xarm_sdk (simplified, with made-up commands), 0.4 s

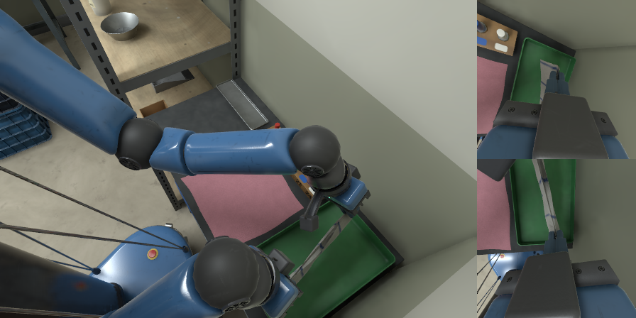R 439 -231 163, 42 -9 -90, 32 -92 24, 4. L 629 -151 161, 45 -25 -86, 28 -87 40, 4. Base. Camera 340 -272 695, 19 51 -84, 93 -37 -1
right.set_servo_cartesian([438.5, -230.7, 162.6, 165.1, -20.8, 24.4])
right.set_gripper_position(32)
left.set_servo_cartesian([628.8, -150.9, 161.4, 155.2, -19.0, 26.1])
left.set_gripper_position(33)
base.move(0.0, 0.0, 0.0)

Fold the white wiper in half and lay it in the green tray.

right.set_servo_cartesian([455.2, -279.8, 160.2, 163.7, -20.6, 13.8])
right.set_gripper_position(41)
left.set_servo_cartesian([657.9, -238.8, 159.6, 153.1, -19.7, 15.7])
left.set_gripper_position(47)
base.move(0.0, -0.1, 0.0)
